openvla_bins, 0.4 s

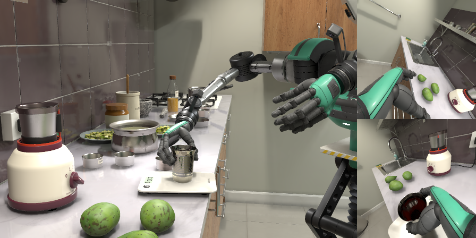R 11 113 1167, 31 77 -56, -92 8 -40, 60, tips 15 8 124, 24 82 125, 6 84 126, -10 40 66, -21 39 60. L 217 -25 882, -86 38 34, 21 -33 92, 96, tips 15 12 123, 21 -106 124, 4 -106 125, -13 -107 122, -28 -104 102. Camera 1318, 0 -98 -19

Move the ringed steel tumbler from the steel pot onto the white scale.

128 128 128 128 128 128 113 128 142 127 127 123 128 128 122 127 128 128 126 128 128 126 128 128 128 128 128 128 255 128 128 128 128 128 128 128 128 128 128 128 128 128 128 128
